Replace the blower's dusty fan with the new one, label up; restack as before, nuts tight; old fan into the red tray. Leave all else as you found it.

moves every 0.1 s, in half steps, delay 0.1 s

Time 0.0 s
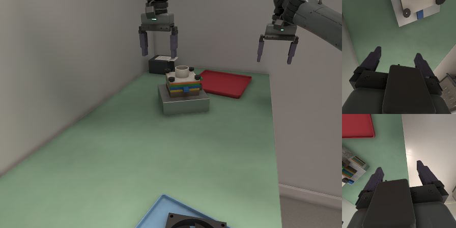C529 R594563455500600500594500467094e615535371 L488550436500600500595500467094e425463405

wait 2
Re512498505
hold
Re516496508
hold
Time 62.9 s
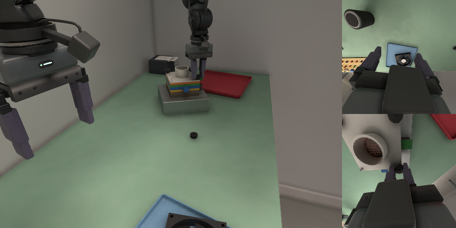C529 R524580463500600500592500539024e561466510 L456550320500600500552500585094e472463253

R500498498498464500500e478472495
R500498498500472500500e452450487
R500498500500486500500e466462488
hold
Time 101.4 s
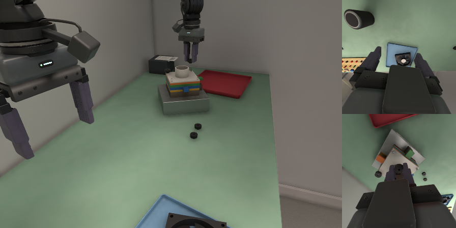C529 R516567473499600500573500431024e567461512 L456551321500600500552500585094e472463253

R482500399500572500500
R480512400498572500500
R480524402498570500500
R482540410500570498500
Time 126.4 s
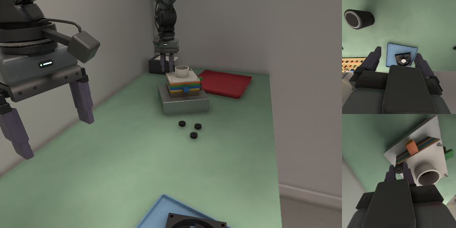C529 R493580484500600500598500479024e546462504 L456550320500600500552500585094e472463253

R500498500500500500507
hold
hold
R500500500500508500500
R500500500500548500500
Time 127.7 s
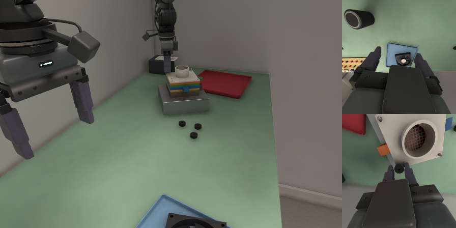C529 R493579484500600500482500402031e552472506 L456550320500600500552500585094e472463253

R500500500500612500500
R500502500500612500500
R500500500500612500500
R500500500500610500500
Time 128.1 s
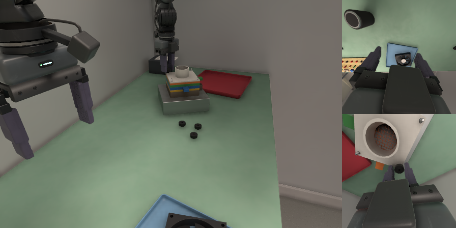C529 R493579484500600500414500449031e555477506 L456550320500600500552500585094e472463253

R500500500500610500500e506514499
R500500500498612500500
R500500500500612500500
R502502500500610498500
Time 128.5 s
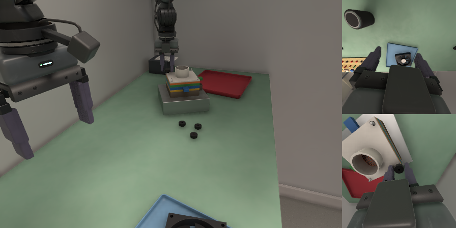C529 R493579484499600500405499532031e557481506 L456550321500600500552500585094e472463253

R498500499500612500500
R500500500500612500500e505514497
R500500500500612500500e504506499
R498500500500610500500e498496500
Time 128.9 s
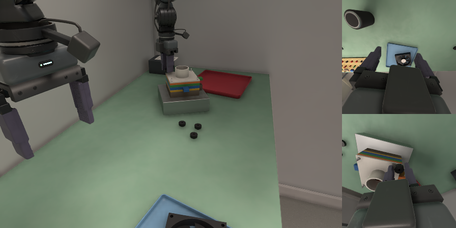C529 R493579484500600500472500596031e558485505 L456550321500600500552500585094e472463253

R500500500498602500500
R500498500498564500500
R502500500500522500500
hold
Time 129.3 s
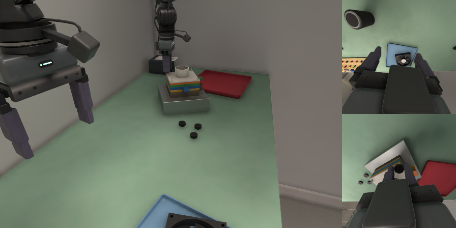C529 R493579484499600500521501598031e559485505 L456550321500600500552500585094e472463253

R500500500500500500500
R500500500500500500469
hold
hold
hold
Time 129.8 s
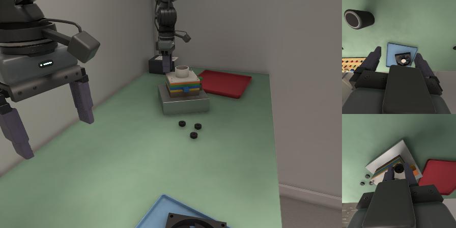C529 R493579484499600500522500598024e559485505 L456550321500600500552500585094e472463253

hold
hold
R500500500500492500500
R500500500500452500500
R500500500500412500500
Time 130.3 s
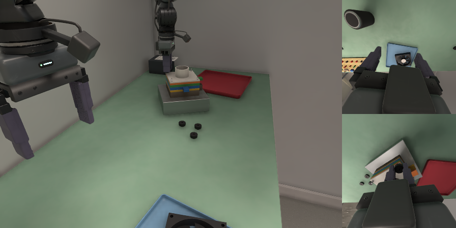C529 R493579484499600500506500600024e558485505 L456550321500600500552500585094e472463253

R500500500500394500500e491478504
R500500500500392500500
R500500500500390500500
R500500500500390500500
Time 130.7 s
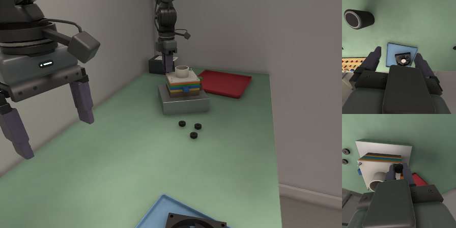C529 R493579484500600499430500572024e557481506 L456550321500600500552500585094e472463253

R500500500502390500500e490478502
R500500500500390502500
R500500498500392502500
R500500498500392502500
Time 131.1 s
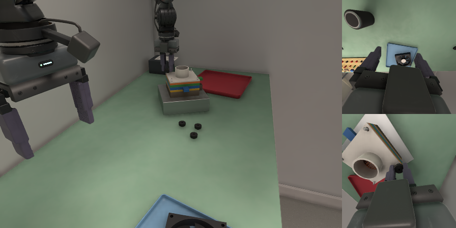C529 R493579484500600499400500496024e554476506 L456550321500600500552500585094e472463253

R500500498500390502500e488474501
R500500498500390502500
R500500500500390502500
R502500500500390502500
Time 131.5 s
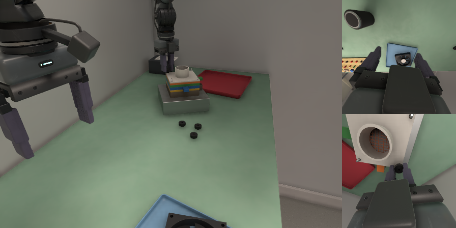C529 R493579484500600500428500430024e551471506 L456550321500600500552500585094e472463253

R502500500500390502500
R502500500500390502500
R502500500500390502500e489476498
R502500500499392502500
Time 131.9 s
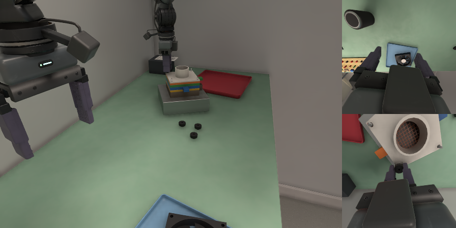C529 R493579484500600500505500400024e549467505 L456550321500600500552500585094e472463253

R502500500500392502500
R502500500500390500500e496490499
R502500500500390500500e500498500
R502498500500398500500e507502502
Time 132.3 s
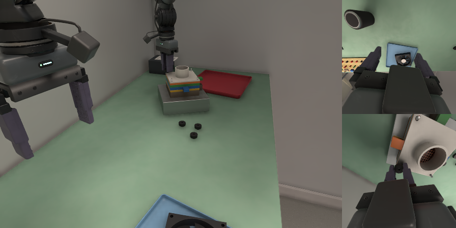C529 R493579484500600500578500437024e548464505 L456551320500600500552500585094e472463253

R500496500500438500500
R500494500500478500500
hold
hold
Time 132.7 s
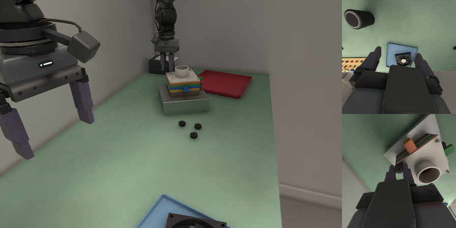C529 R493578484500600500596500472024e548464505 L456550321500600500552500585094e472463253

hold
R500484500
R501466496500506500500
R503452477500526500500
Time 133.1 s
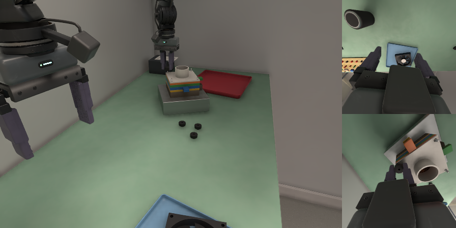C529 R493575484499600500595500470024e549462506 L456550321500600500552500585094e472463253

R507448451500548500500
R510460423500560498500
R512480405500564498500
R512500394500566500500
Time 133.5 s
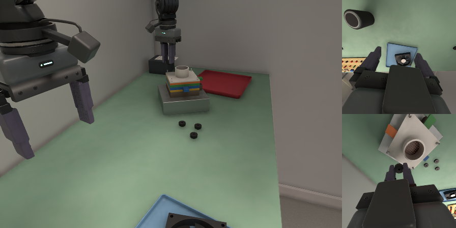C529 R495566468500600500574500433024e548461505 L456550321500600500552500585094e472463253

R512514396500568500500e458530477
R511528401498568500500e452534470
R510540405498566500500e453546466
R511552411500566500500
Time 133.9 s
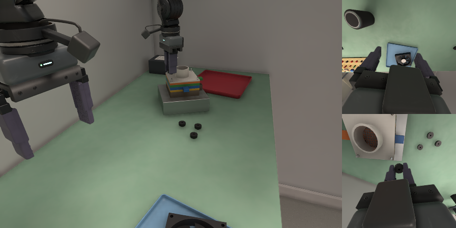C529 R498574443500600500526500403024e538470499 L456550321500600500552500585094e472463253

R511562417500568500500
R510570423500568500500
R509574428500568500500
R507576428500568500500
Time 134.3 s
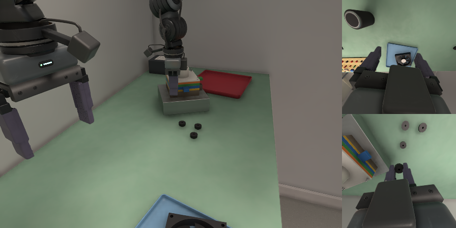C529 R500587428500600500480500402024e530486488 L456550321500600500552500585094e472463253

R508576430500566500500
R507576437498562500500
R508574447499558502500
R506562466500548502500
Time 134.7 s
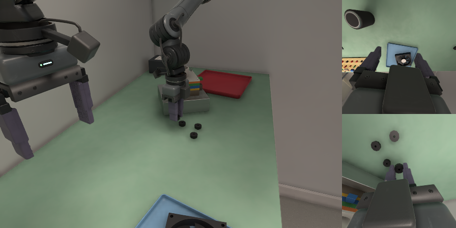C529 R502604414500600500437499422024e529503476 L456550321500600500552500585094e472463253

R502546481500532500500
R499530494500516500500
R500518500
R500510502
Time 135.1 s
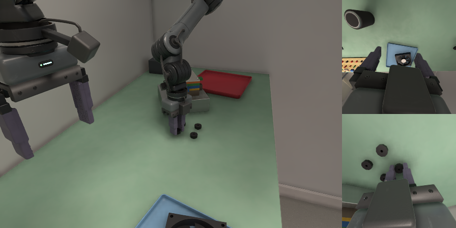C529 R503612412500600500426500433024e531508472 L456550321500600500552500585094e472463253

hold
hold
hold
R500500500500500500512
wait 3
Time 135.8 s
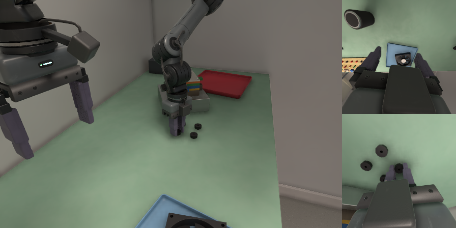C529 R503613412500600500426500433035e531508472 L456550321500600500552500585094e472463253

hold
hold
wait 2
R500484500500500500540
R500466502500502500540
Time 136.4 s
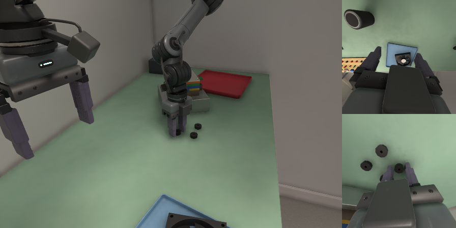C529 R502610412499600500426499433036e531508472 L456550320500600500552500585094e472463253

R502448516500508500540e498472525
R504436532500514500540
R504430550500516500540
R507432562500518498531
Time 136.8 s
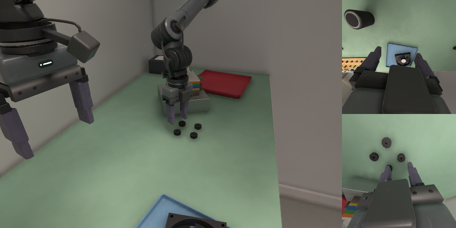C529 R503598419499600500420499440061e533501481 L456550320500600500552500585094e472463253

R509434570500520498500
R510436574500520500500e525432560
R510438576500520500500e524422558
R508438576500520500500e529420553
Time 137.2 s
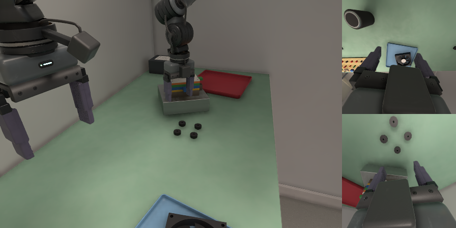C529 R505583435499600500412499453078e539487494 L456550321500600500552500585094e473463253

R510440576500518498500e540432548
R507444579500518498500e552446543
R509450580500520500500
R510456584500520500500
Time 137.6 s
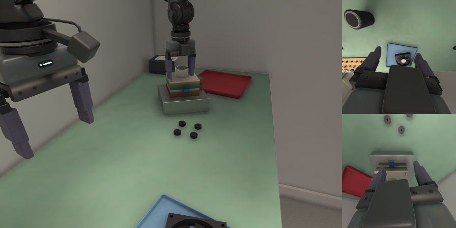C529 R507570452499600500406499467078e550474505 L456550321500600500552500585094e473463253

R508470586500518498500
R508486584500516500500
R508500566500514500500
R505510546502510500500
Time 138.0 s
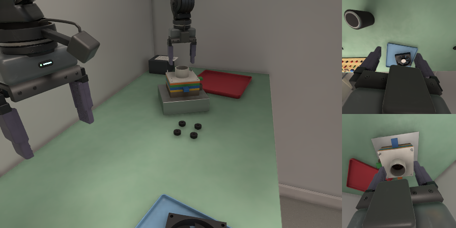C529 R508566470500600499402499479078e563470510 L456551321500600500552500585094e472463253

R502514524502506500500
R500512510
R501508504
hold
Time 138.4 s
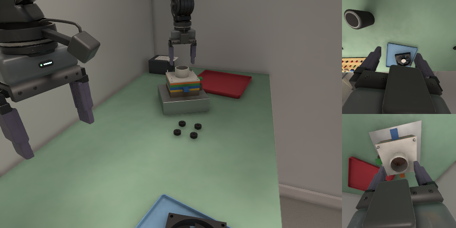C529 R508569473500600500402500482078e565471510 L456550320500600500552500585094e472463253

R500500500
hold
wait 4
R500514500
R500528500500502500500
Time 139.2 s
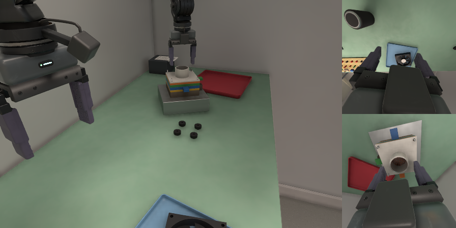C529 R508571474500600500402500482078e565471510 L456550321500600500552500585094e472463253

R500534500
R500532500
R500526500
R500518498
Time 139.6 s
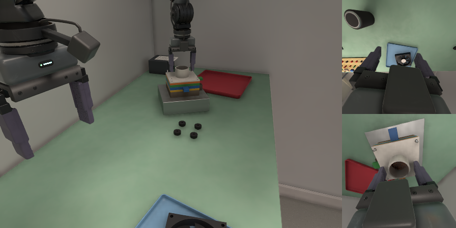C529 R508577473500600500402500483078e564475509 L456550320500600500552500585094e472463253

R500508500e496498499
hold
hold
hold
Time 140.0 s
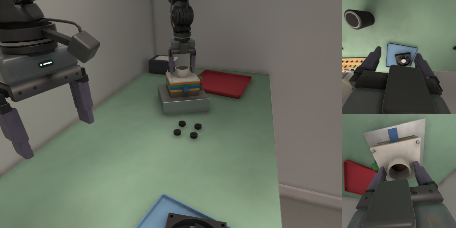C529 R508578473500600500402500483078e563475509 L456550321500600500552500585094e472463253

R500500500500500500460
R500500500500500500460
R500500500500500500460
hold
R500500500500500500460
R500500500500500500490
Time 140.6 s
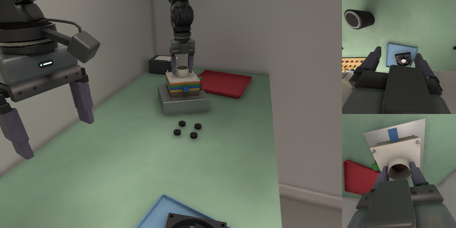C529 R508578473500600500402500483057e563475509 L456550321500600500552500585094e472463253

R500500500500500500490
R500500500500500500490
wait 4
R500490500
R500480500
R499468502
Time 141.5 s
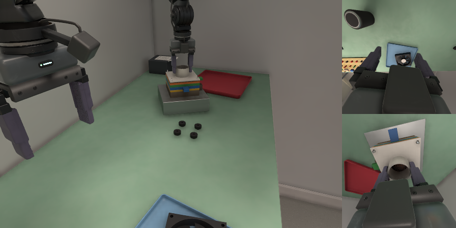C529 R508575473500600500402500483057e564474509 L456550320500600500552500585094e472463253

R497462505
R485468530
R469480559
R459490578
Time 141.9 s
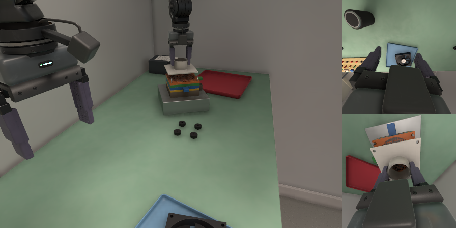C529 R504569482500600500402500483057e564470510 L456550321500600500552500585094e472463253

R453496585
R452498590e474486496
R453502587
R455514585
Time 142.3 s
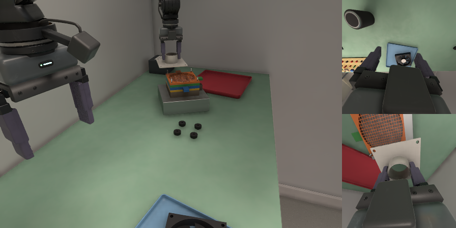C529 R494569499500600500402500483057e559468509 L456551320500600500552500585094e472463253

R457534578
R466558566
R473578550
R483592533
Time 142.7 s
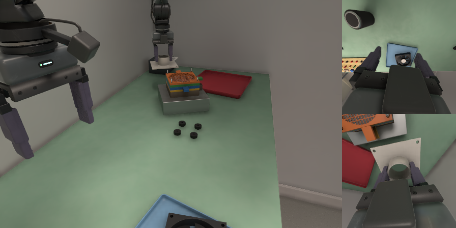C529 R486581514500600499402500483057e549475504 L456550321500600500552500585094e472463253

R489596521
R493594512
R495588505
R500570500
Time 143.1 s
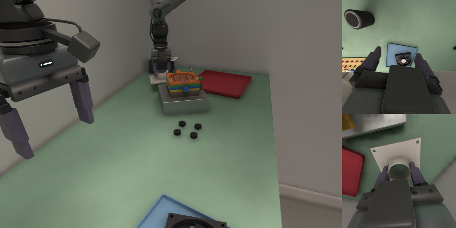C529 R484603518500600500402500482057e540488494 L456550320500600500552500585094e472463253

R500550498
R500532502
R500518500
R500508500
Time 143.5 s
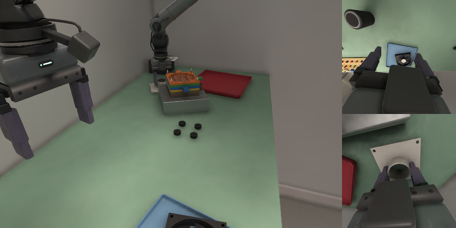C529 R484609518500600500402500483057e536494489 L456550320500600500552500585094e472463253

hold
hold
hold
R500500500500500500515
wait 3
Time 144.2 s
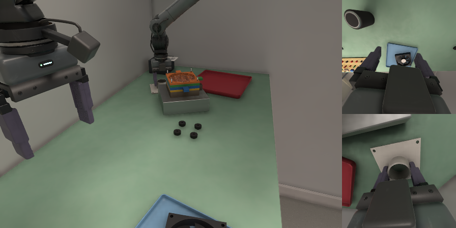C529 R484610518500600500402500482059e536494488 L456550321500600500552500585094e472463253

hold
hold
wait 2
R500490500
R500480500
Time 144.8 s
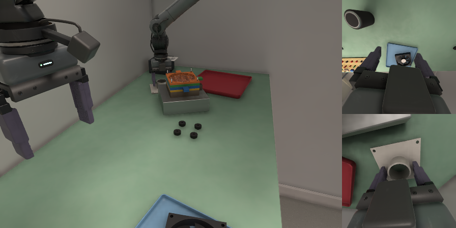C529 R484609517500600500402500482072e536494489 L456550320500600500552500585094e472463253

R500470502
R502462500
R508444492
R514428482e547442550
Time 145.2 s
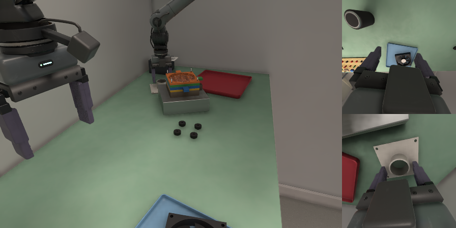C529 R484602517500600500402500482072e542487496 L456550320500600500552500585094e472463253

R524422472
R533426459
R543434448
R548442441
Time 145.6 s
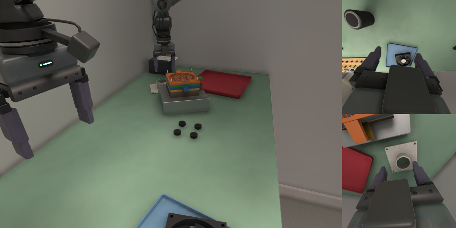C529 R490585510499600501402500483072e555475506 L456550321500600500552500585094e473463253

R549458439
R547472439
R539486449
R528494462
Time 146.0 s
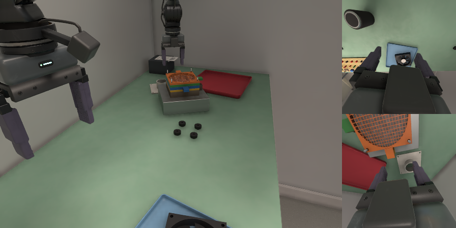C529 R501576497499600501402499482072e566472510 L456550320500600500552500585094e472463253

R519498477
R511500487
R504500493
hold
